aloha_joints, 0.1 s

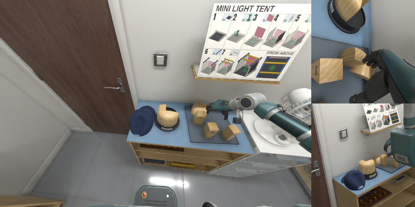R joints 48 75 -58 98 84 -51 -41, 523 -366 171, 12 -28 -95, 59 79 -16, 86, tips 15 -4 124, 22 97 125, 4 98 125, -12 98 122, -28 97 106. Torso joints 838. Base. Camera 131 -3 707, 66 3 -75, 4 -100 0
[0.838, 1.311, -1.019, 1.704, 1.474, -0.896, -0.723, 0.90, 0.015, -0.004, 0.124, 0.022, 0.097, 0.125, 0.004, 0.098, 0.125, -0.012, 0.098, 0.122, -0.028, 0.097, 0.106, 0.838, 0.000, 0.000, 0.000]

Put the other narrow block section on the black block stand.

[0.896, 1.162, -1.004, 1.556, 1.614, -1.056, -1.038, 0.89, 0.015, -0.004, 0.124, 0.021, 0.097, 0.125, 0.004, 0.098, 0.125, -0.012, 0.098, 0.122, -0.028, 0.098, 0.106, 0.838, 0.000, 0.000, 0.000]
